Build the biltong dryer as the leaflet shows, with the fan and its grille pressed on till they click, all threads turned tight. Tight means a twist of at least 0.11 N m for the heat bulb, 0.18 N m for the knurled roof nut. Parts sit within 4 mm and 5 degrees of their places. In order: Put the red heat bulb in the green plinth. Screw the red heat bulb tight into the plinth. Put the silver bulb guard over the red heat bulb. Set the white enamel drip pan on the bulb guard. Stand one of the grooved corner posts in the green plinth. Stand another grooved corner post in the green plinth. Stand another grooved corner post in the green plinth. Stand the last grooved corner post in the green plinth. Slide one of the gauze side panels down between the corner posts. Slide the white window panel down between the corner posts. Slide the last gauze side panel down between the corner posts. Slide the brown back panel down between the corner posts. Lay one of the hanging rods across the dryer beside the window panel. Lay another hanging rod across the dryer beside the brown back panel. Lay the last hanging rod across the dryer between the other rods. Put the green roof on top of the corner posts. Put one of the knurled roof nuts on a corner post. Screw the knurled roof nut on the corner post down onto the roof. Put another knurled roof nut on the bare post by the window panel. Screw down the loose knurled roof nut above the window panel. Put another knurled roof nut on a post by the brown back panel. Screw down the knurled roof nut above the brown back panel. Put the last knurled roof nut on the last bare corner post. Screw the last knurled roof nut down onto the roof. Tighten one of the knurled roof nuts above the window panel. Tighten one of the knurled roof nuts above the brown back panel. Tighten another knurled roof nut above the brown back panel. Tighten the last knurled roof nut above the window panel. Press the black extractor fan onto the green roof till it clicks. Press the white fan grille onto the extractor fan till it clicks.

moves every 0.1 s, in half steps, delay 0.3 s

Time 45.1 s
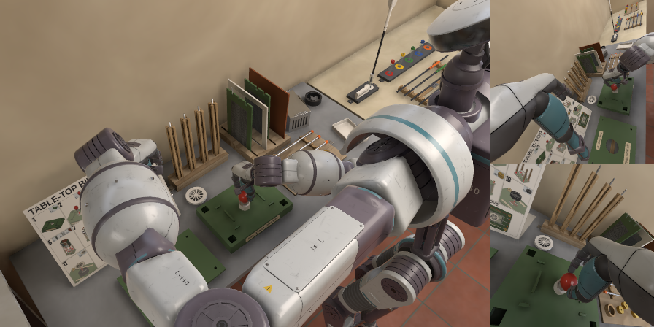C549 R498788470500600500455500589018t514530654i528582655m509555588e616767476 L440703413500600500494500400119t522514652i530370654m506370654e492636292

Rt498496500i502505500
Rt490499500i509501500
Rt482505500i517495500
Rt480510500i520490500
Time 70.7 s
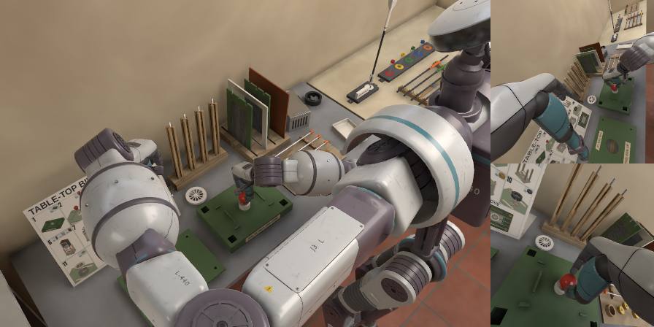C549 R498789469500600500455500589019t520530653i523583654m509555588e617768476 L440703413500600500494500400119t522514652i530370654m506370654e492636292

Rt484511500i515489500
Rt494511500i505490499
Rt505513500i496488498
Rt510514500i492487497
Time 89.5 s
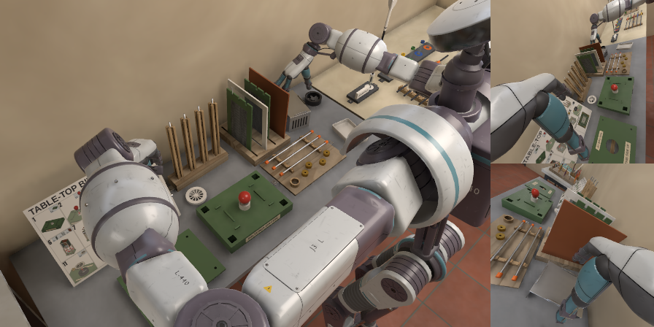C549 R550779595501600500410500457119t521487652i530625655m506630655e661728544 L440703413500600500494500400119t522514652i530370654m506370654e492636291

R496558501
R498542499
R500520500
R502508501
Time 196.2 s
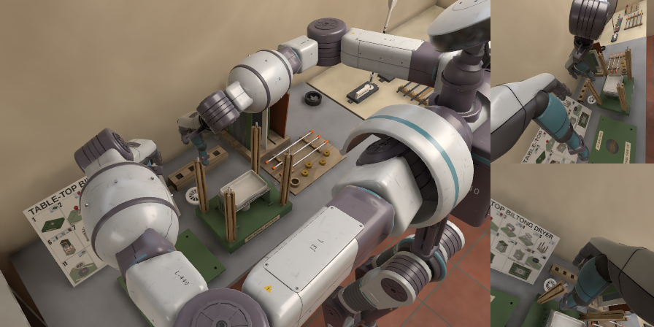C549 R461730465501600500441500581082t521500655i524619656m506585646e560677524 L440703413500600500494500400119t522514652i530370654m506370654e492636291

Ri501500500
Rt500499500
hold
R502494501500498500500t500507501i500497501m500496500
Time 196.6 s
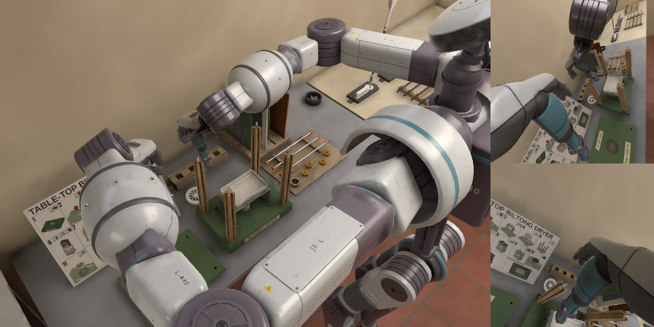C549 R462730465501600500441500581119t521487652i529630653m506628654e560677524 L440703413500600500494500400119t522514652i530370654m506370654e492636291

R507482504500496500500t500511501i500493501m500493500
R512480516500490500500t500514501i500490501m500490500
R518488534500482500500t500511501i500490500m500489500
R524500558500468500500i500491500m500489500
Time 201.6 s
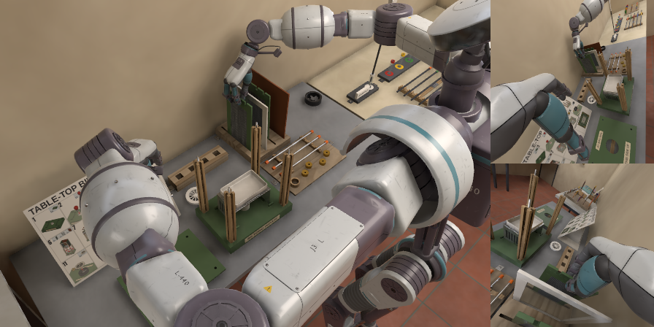C549 R493753552500600500425500434003t521544653i530567655m506568655e620684561 L440703413500600500494500400119t522514652i530370654m506370654e492636291

hold
Rt503522492
hold
R500498500
R500494500
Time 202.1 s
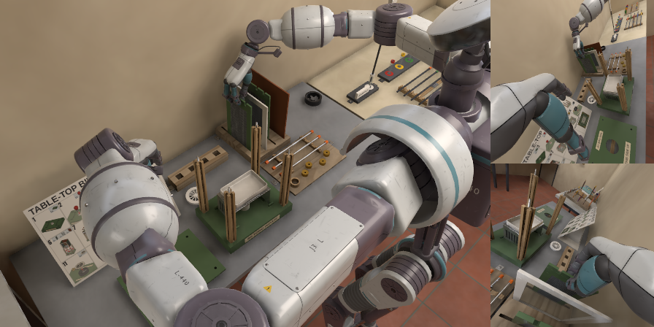C549 R493753552500600500425500434000t522547653i530567655m506568654e620684561 L440703413500600500494500400119t522514652i530370654m506370654e492636291

R500486500
R500476500
R500466500
R500456500
R500444500
R499434502e502462509
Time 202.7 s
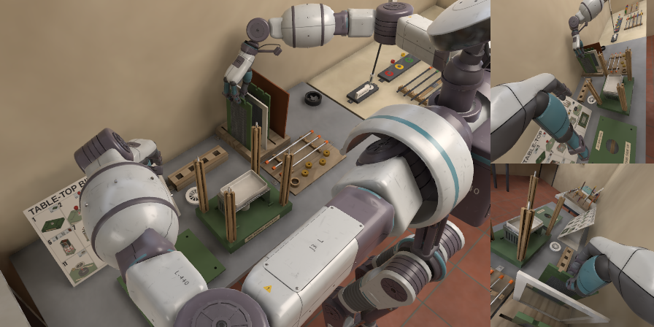C549 R493751552500600500425500434000t522547653i530567655m506568654e620683561 L440703413500600500494500400119t522514652i530370654m506370654e492636291

R500424500e502456509
R501410498e502454509
R502402492e504452507
R505396487e508450508
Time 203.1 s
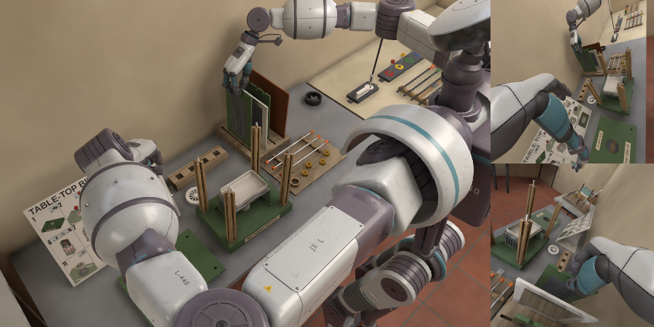C549 R493740552500600500425500434000t522547653i530567655m506568654e621678563 L440703413500600500494500400119t522514652i530370654m506370654e492636291

R511396474500500500500e513450507
R516400461e518452509
R522408446500502500500e525454508
R529418435499502502500e529458508
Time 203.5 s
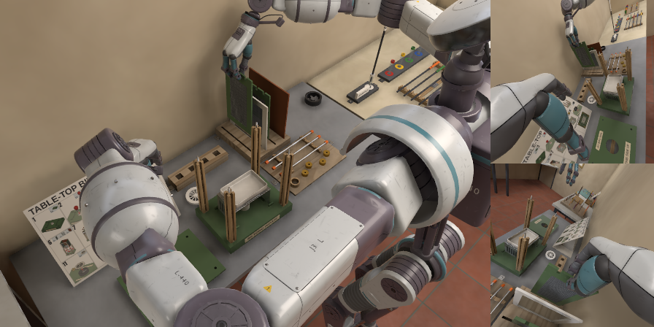C549 R493721550500600500425500434000t522547653i530567655m506568654e622668564 L440703413500600500494500400119t522514652i530370654m506370654e492636291

R534422426
R535428420499500502500
R536434416499500502500
R536436416499502502500e524462504
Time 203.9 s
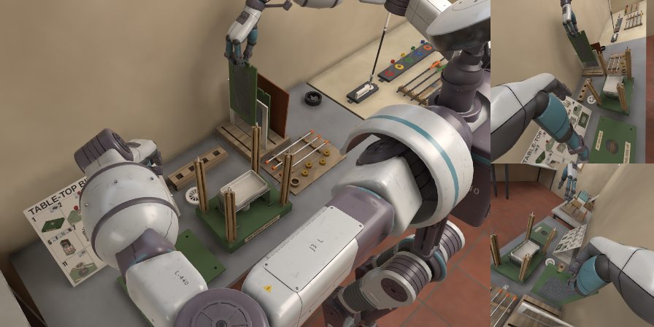C549 R497702540499600501424500435000t522547653i530567655m506568654e627659566 L440703413500600500494500400119t522514652i530370654m506370654e492636292

R536432416499502502500t504523492e520456501
R537434415499500502500e515456500
R537434415499500502500e511458499
R537436415499502502500e507458498
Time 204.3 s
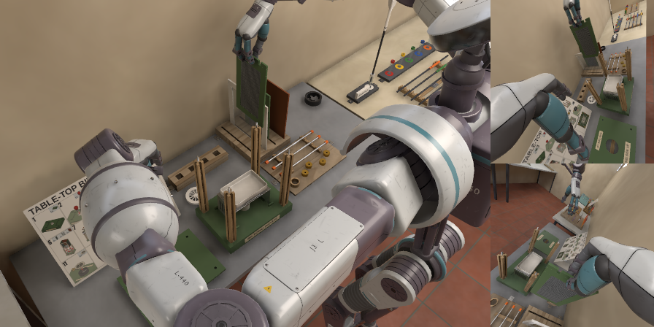C549 R505688524497600501424499435000t522547653i530567655m506568654e632652567 L440703413500600500494500400119t522514652i530370654m506370654e492636291

R536436416e505458495
R536434418499500502500e502456494
R533440422499500502500e498458493
R529452427e496462493
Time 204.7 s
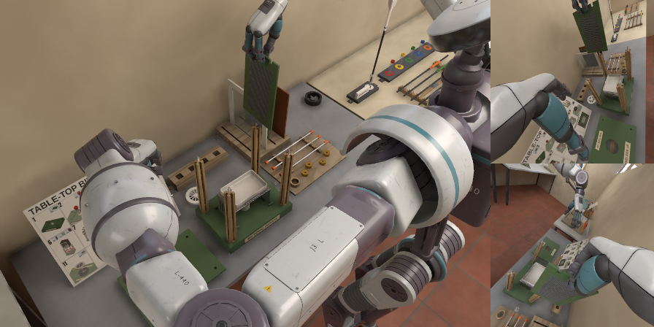C549 R512675506496600502423498436000t522547653i530567655m506568654e635643567 L440703413500600500494500400119t522514652i530370654m506370654e492636292

R524466440499500502500
R520486454
R514512471
R508528484500500500500
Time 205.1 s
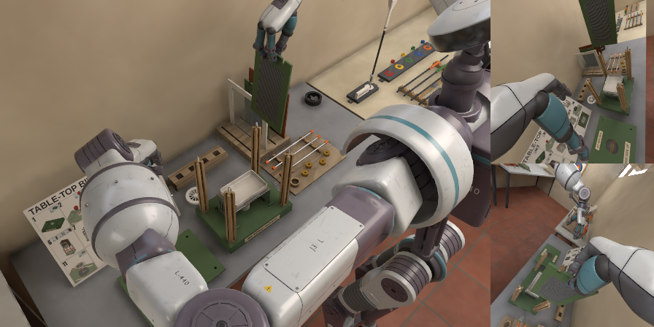C549 R519663490494600502423497436000t522547653i530567655m506568654e635634566 L440703413500600500494500400119t522514652i530370654m506370654e492636292

R504536493
R503538497
R500530500
R500520500
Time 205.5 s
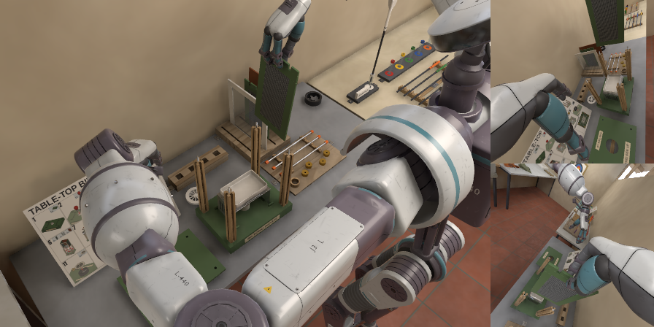C549 R522664483493600503423497436000t522547653i530567655m506568654e635633565 L440703413500600500494500400119t522514652i530370654m506370654e492636291

R500510500
hold
hold
hold
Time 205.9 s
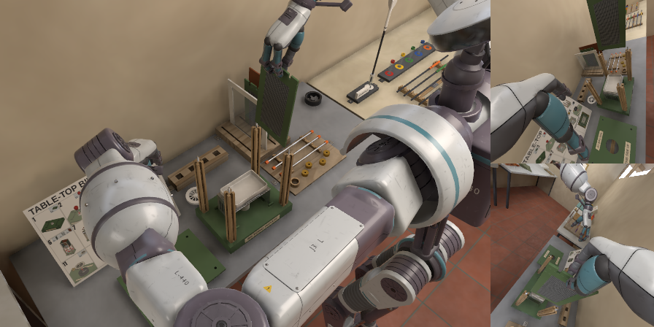C549 R523670483493600502423496436000t522547653i530567655m506568654e635636566 L440703413500600500494500400119t522514652i530370654m506370654e492636291

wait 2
R502500501
R502502501501500498500
R504506501502500499500
R504510501502500499500e500494500
R504514501502498499500e502498501
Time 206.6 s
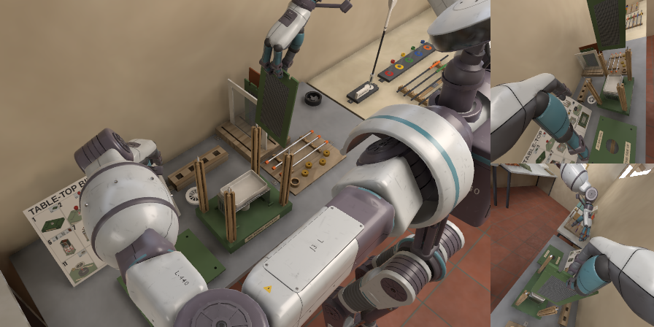C549 R523671483494600502423497436000t522547653i530567655m506568654e635636566 L440703413500600500494500400119t522514652i530370654m506370654e492636291

R503518503e500502500
R501516502
R502516501
R500510500
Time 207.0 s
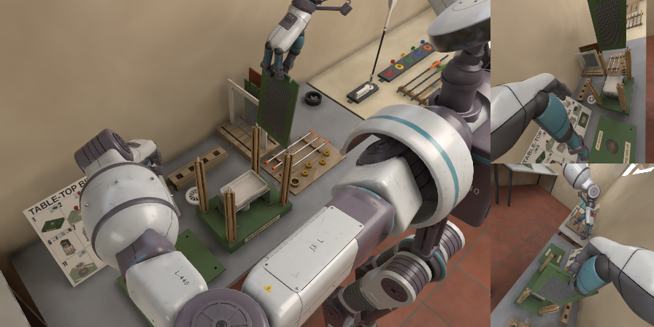C549 R524673483495600504423499436000t522547653i530567655m506568654e635636566 L440703413500600500494500400119t522514652i530370654m506370654e492636292

R500508500
hold
hold
hold
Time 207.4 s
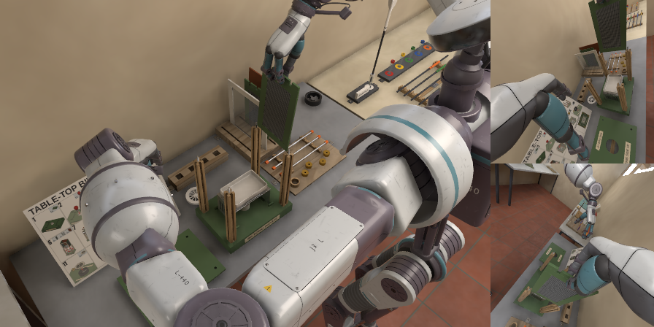C549 R524676483495600504423499436000t522547653i530567655m506568654e636637566 L440703413500600500494500400119t522514652i530370654m506370654e492636291

hold
Rt505523491m500493497
hold
hold
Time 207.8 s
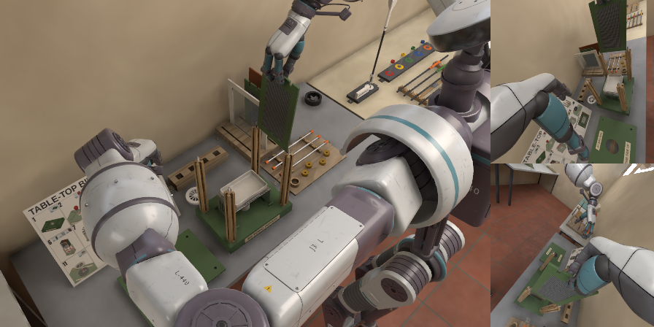C549 R524676483495600504423499436000t522547653i530567655m506568654e636638566 L440703413500600500494500400119t522514652i530370654m506370654e492636291

hold
hold
R499500502
hold
R499502502
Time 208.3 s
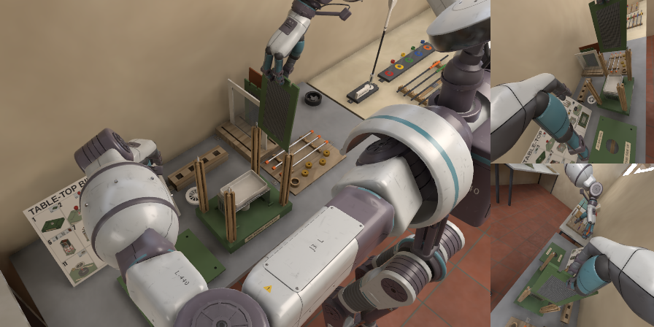C549 R524676483495600504423499436000t522547653i530567655m506568654e636638566 L440703413500600500494500400119t522514652i530370654m506370654e492636291

R500504500
R500506500
R500508500
R500508500
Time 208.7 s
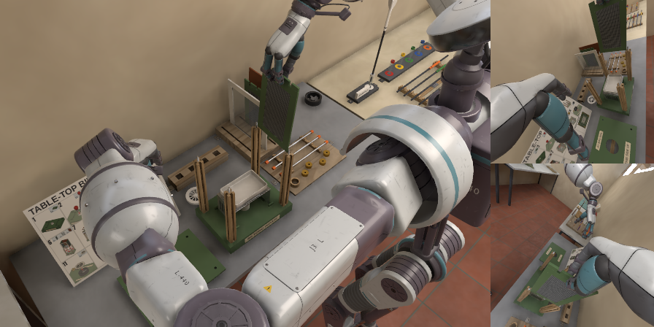C549 R524677484495600504423499436000t522547653i530567655m506568654e636638566 L440703413500600500494500400119t522514652i530370654m506370654e492636291

R502506499
R503504497
R503502495
R503502495
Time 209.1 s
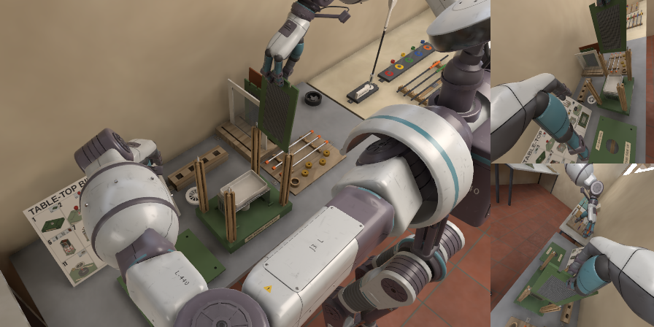C549 R524678484495600504423499436000t522547653i530567655m506568654e636639567 L440703413500600500494500400119t522514652i530370654m506370654e492636291

R503504497
R500506500
R500508500
R500510500
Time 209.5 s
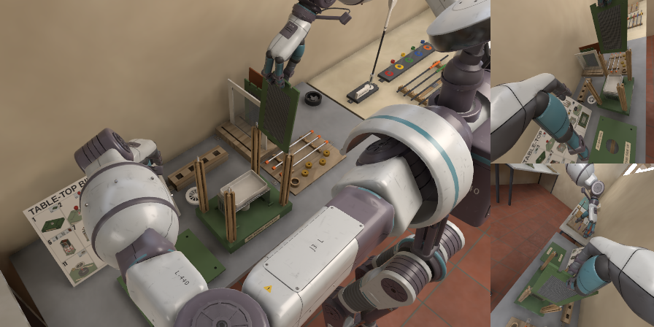C549 R524679483495600504423499436000t522547653i530567655m506568654e636639567 L440703413500600500494500400119t522514652i530370654m506370654e492636291

R499512502
R499512504
R497510503
R498508501
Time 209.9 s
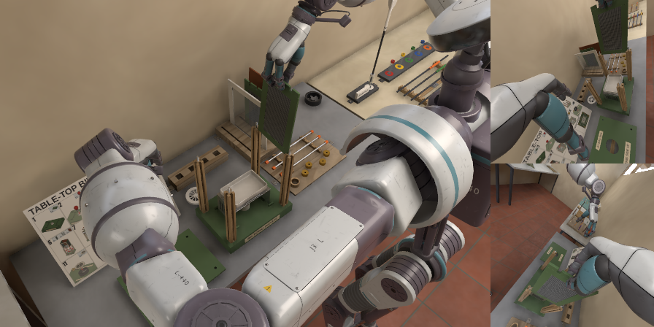C549 R524681483495600504424499436000t522547653i530567655m506568654e636640567 L440703413500600500494500400119t522514652i530370654m506370654e492636291

hold
hold
hold
R497510505497500497500
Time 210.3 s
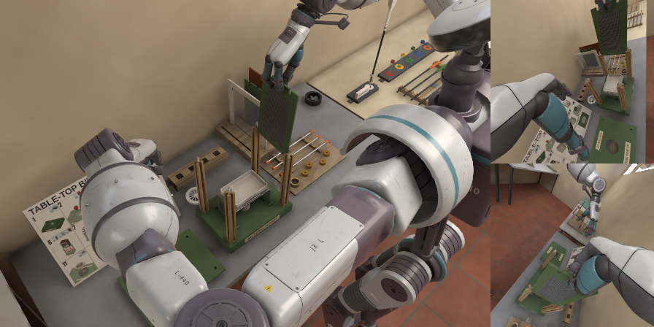C549 R524683483495600504423499436000t522547653i530567655m506568654e636641567 L440703413500600500494500400119t522514652i530370654m506370654e492636291

R491524512495500495500
R487540517493500494500
R485548517493500494500e496528501
R491562510e498530501
R496574501e498534501
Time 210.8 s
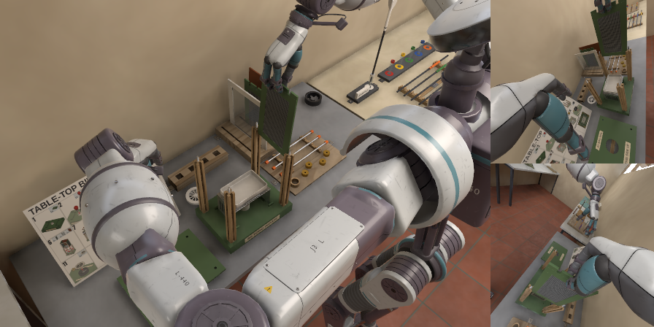C549 R523685484497600502423499436000t522547653i530567655m506568654e635643567 L440703413500600500494500400119t522514652i530370654m506370654e492636291

R499586498e499544502
R499586498e499544502
R499592498e500546500
R501600498e500552500
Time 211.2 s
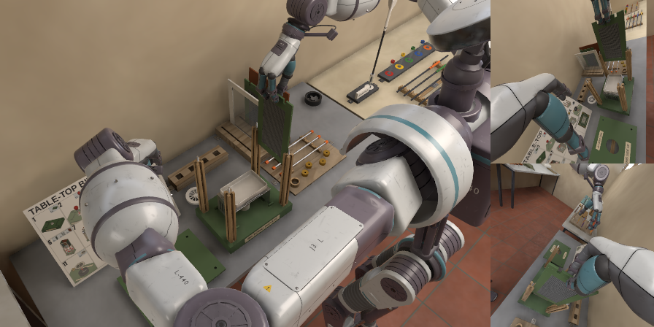C549 R521697486500600499423499436000t522547653i530567655m506568654e634650567 L440703413500600500494500400119t522514652i530370654m506370654e492636292

R500598500e501550498
R500598500e499552496
R501596498e499552496
R499590498e497548495
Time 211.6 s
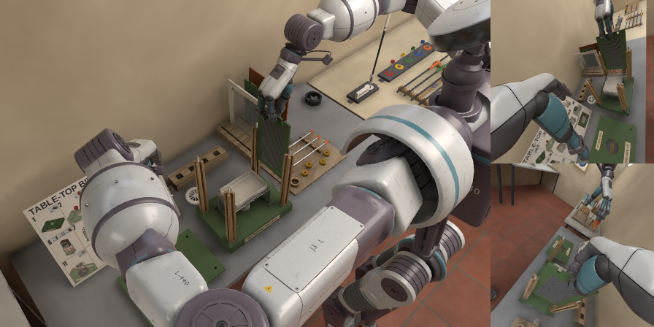C549 R521716486500600499423499436000t522547653i530567655m506568654e634659567 L440703413500600500494500400119t522514652i530370654m506370654e492636291

R500572500
R500550500
R500530500
R500520500
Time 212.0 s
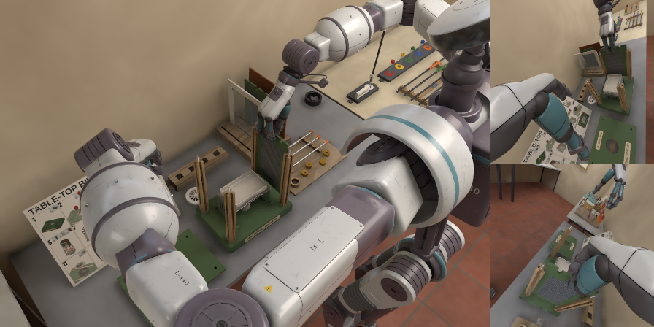C549 R521736486500600499423499436000t522547653i530567655m506568654e634670567 L440703413500600500494500400119t522514652i530370654m506370654e492636291

R500508500
hold
hold
R500500500
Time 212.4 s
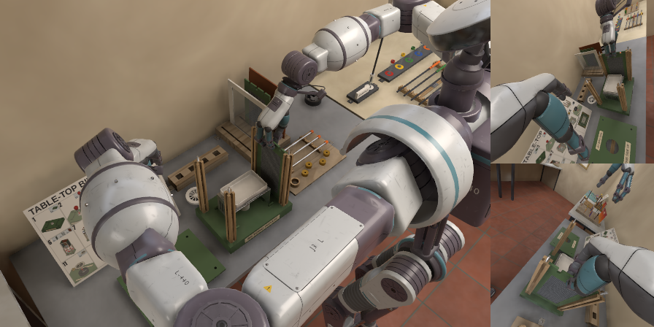C549 R520743486499600499423499436000t522547653i530567655m506568654e634674566 L440703413500600500494500400119t522514652i530370654m506370654e492636291

hold
hold
R500500500
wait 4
Rt503516495i499488496m500495498
Rt501505499i500497499m500498500
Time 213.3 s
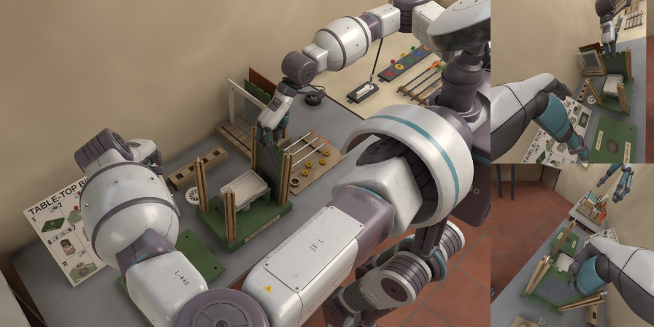C549 R520743486499600499423499436001t522546653i530568655m506568655e634674566 L440703413500600500494500400119t522514652i530370654m506370654e492636291

Rt500499500i500501500m500501500
hold
Rt500500499m500501499
Rt500500499i500501500m500501500
Rt501497500i500503500m500504500
Rt500493500i500509499m500507500
Rt500491500i500509499m500508500
Rt499495500m500506500
Ri500502500
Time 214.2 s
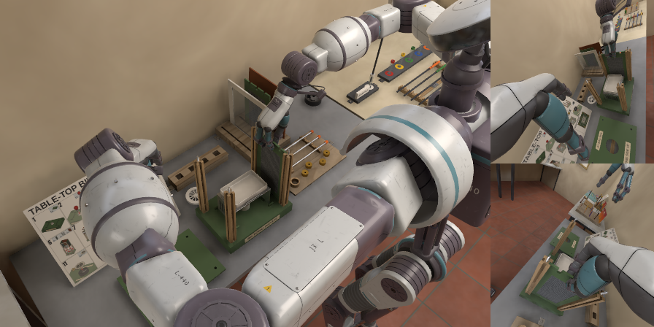C549 R520743486499600499423499436006t522544653i530570655m506570655e634674566 L440703413500600500494500400119t522514652i530370654m506370654e492636291

hold
R500496500
R500484500
R500466500
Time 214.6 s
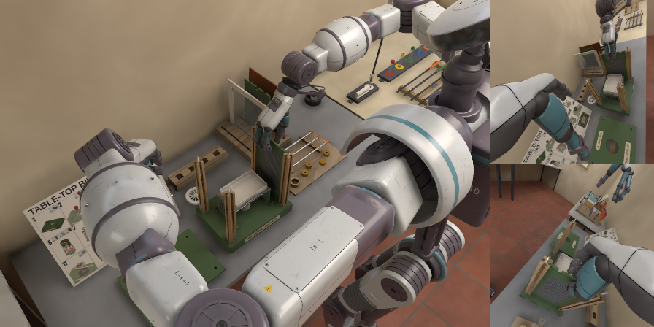C549 R520743486499600499423499436022t521537653i530579654m506579655e634674566 L440703413500600500494500400119t522514652i530370654m506370654e492636291

R500444500
R500426500
R499418502e501454504
R497428510e503456505
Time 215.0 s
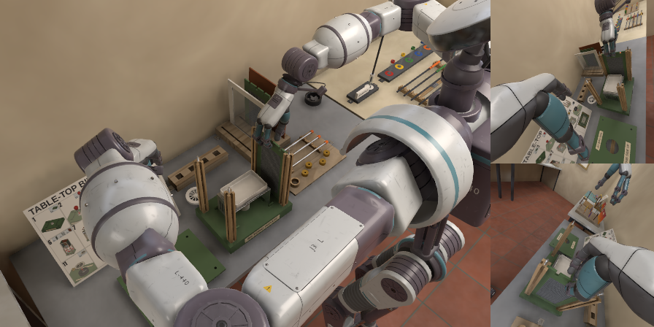C549 R520739486499600499423499436021t521537653i530578654m506579655e634673566 L440703413500600500494500400119t522514652i530370654m506370654e492636291

R492456529
R486486552
R480510584
R474522607e520514501
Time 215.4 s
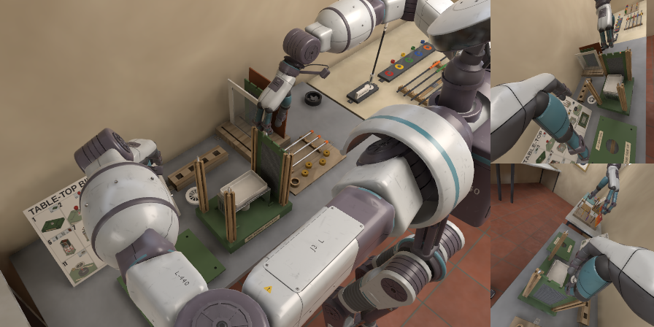C549 R520724487499600500423499436021t521537653i530578654m506579655e634665567 L440703413500600500494500400119t522514652i530370654m506370654e492636291

R470528624501498498500e515516500
R468530632e506518500
R465530635e501522498
R467534634e492524498
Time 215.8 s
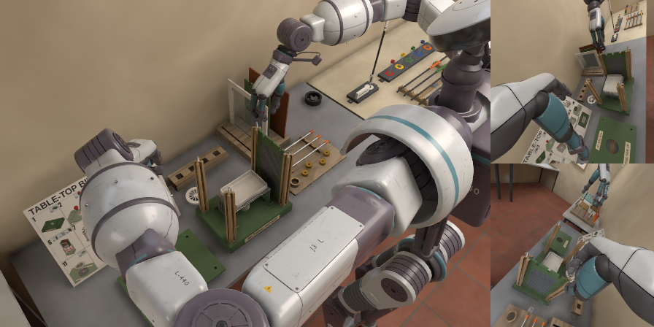C549 R516726505499600499424499436021t521537653i530578654m506579655e638666568 L440703413500600500494500400119t522514652i530370654m506370654e492636291

R465528635e483520495
R468530632e475518493
R471528620502498501500e469518492
R473522603e467514493
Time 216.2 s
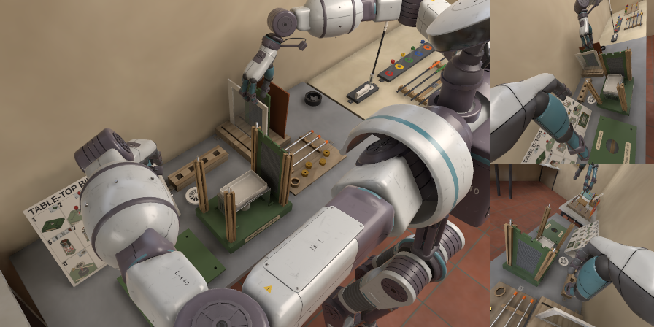C549 R509732532500600499424499435021t521537653i530578654m506579655e638670567 L440703413500600500494500400119t522514652i530370654m506370654e492636291

R481520574e472510495
R488512546
R494502523
hold
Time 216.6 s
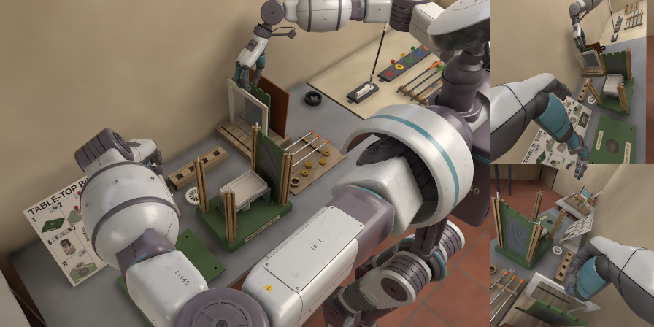C549 R503737556500600499425499434021t521537653i530578654m506579655e632674566 L440703413500600500494500400119t522514652i530370654m506370654e492636291

hold
hold
hold
R498504499
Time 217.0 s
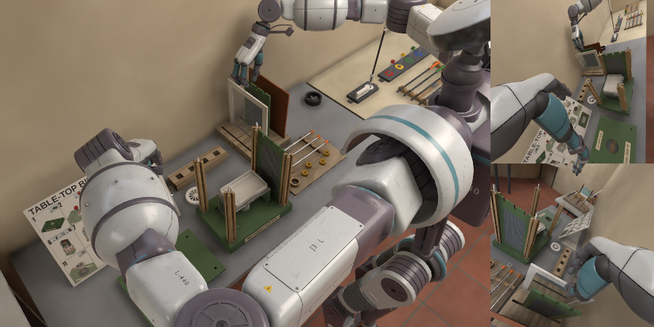C549 R502738560500600500425500434021t521537653i530578654m506579655e630675565 L440703413500600500494500400119t522514652i530370654m506370654e492636291

R495516497
R491534494
R488554491
R488564491501500498500
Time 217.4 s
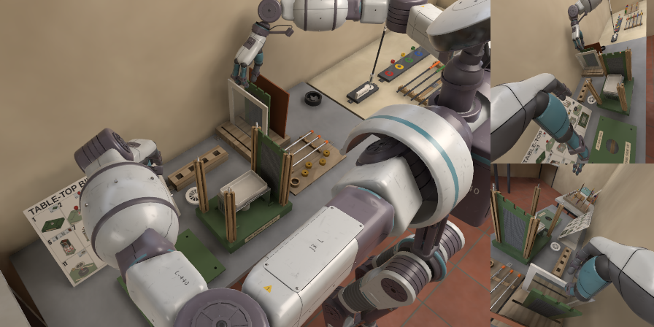C549 R502738560500600500425500434021t521537653i530578654m506579655e630675565 L440703413500600500494500400119t522514652i530370654m506370654e492636291

R493558494e487522493
R498540499e495512497
R500520500e499506498
R501508498
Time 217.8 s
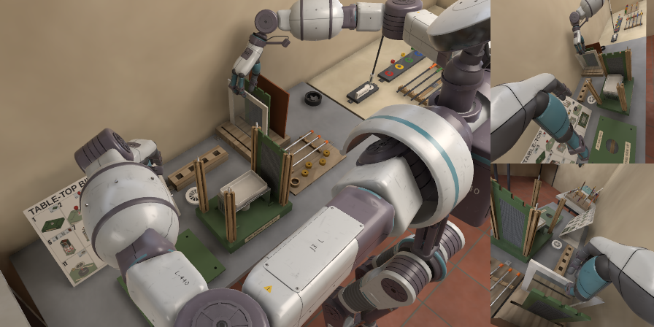C549 R500749558501600500425500434021t521537653i530578654m506579655e627680564 L440703413500600500494500400119t522514652i530370654m506370654e492636292

hold
hold
hold
hold
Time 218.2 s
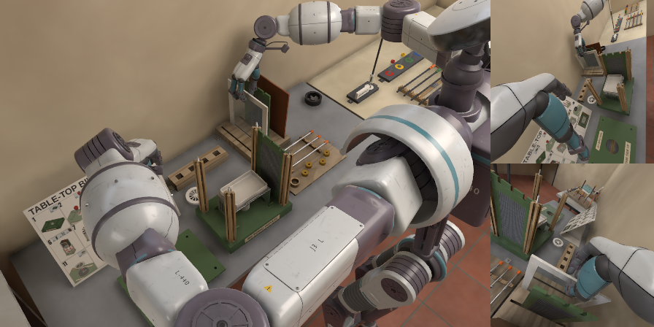C549 R500753558501600500425501434021t521537653i530578654m506579655e626682563 L440703413500600500494500400119t522514652i530370654m506370654e492636291

Rt500502500m500498500
Rt500505500i500496500m500495500
Rm500495500
Rt500504500i500496500m500495500
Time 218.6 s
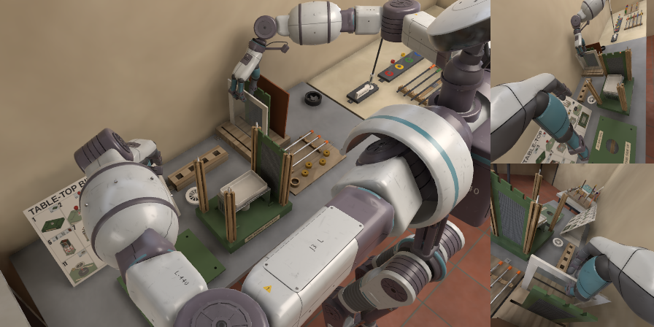C549 R500753558501600500425501434021t521537653i530578654m506579655e626682563 L440703413500600500494500400119t522514652i530370654m506370654e492636291

Rt500504500i500496500m500495500
Rt500504500i500496500m500495500
Rt500504500i500496500m500495500
Rt500504500i500496500m500495500
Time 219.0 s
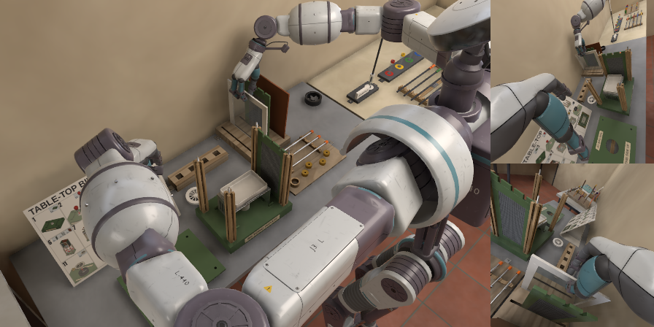C549 R500753558501600500425501434011t521542653i530574654m506573655e626682563 L440703413500600500494500400119t522514652i530370654m506370654e492636291

Rt500499500i500496500m500500499
Ri500495500m500500499
Rt500502499i500499500m500498499
Rt501512497i499496498m500495499
